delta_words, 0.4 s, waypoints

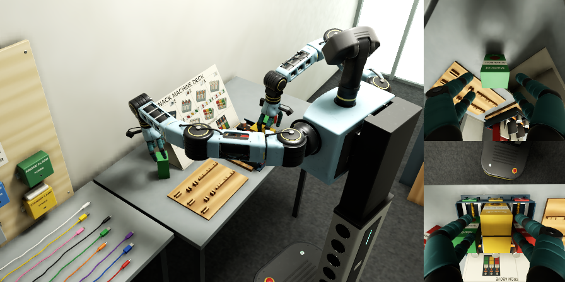R 243 1004 1334, -1 100 1, -59 0 -80, 67, tips 18 -42 131, 19 41 131, -19 41 131, -19 -41 131. L -198 1016 1201, 21 98 4, -19 0 98, 68, tips 19 42 131, 19 -42 131, -19 -41 131, -19 42 131. Base. Camera 1948, 0 63 78, 100 -1 0

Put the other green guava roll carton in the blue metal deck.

R right 115 up 30 away 101 cw 25 open 9t500496500i500505500m500504500r500495500 L right 1 tipaway 0 open 1t500500500i500500500m500500500r500500500 B500500500
